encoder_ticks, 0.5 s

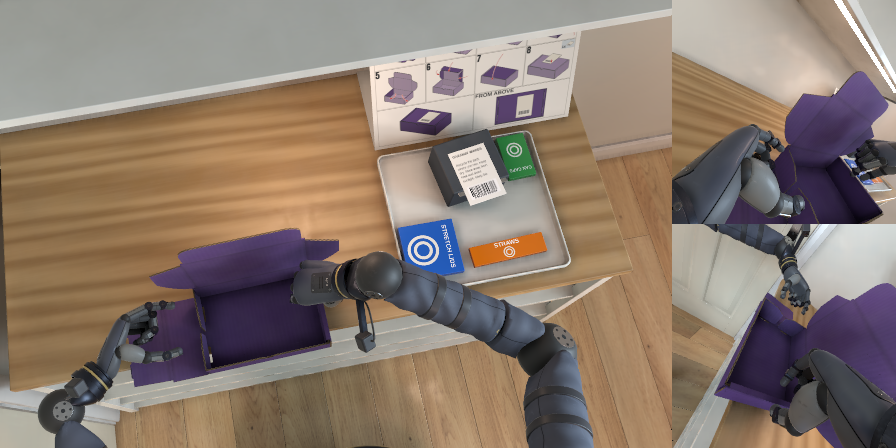R joints 53 23 -55 98 63 -73 -18, 526 0 886, 9 -4 -100, 27 96 -1, 17, tips 15 24 124, 15 68 125, 7 44 69, -10 41 61, -22 40 56. L joints 10 25 15 87 91 -72 8, 537 264 886, -1 -95 -32, -100 2 -2, 46, tips 15 -5 125, 15 -89 126, 6 -44 75, -10 -40 66, -22 -39 59. Torso joints 664. Base. Camera 253 39 2115, 31 -9 -95, -25 -97 1
2656,2313,1419,3161,2764,1213,1845,17,15,24,124,15,68,125,7,44,69,-10,41,61,-22,40,56,2166,2330,2219,3043,3086,1224,2136,46,15,-5,125,15,-89,126,6,-44,75,-10,-40,66,-22,-39,59,664,0,0,2048

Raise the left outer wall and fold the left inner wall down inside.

2662,2264,1405,3176,2625,1187,2118,19,15,23,125,15,70,126,6,44,74,-10,41,66,-22,40,58,2089,2366,2251,3167,2980,1293,2060,46,15,-5,125,15,-89,126,6,-44,74,-10,-40,66,-22,-39,59,665,0,0,2048
